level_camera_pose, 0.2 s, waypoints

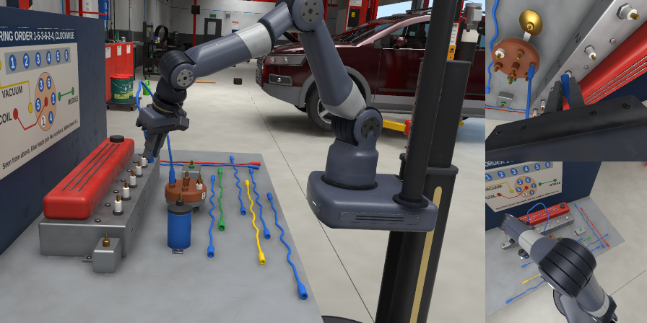R -205 289 1056, -30 93 23, -60 1 -80, 13. Base. Camera 1293, 2 27 96, 100 -6 0
R449572514470593523440501420013 B500500500

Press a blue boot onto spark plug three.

R436578525455582535440501420000
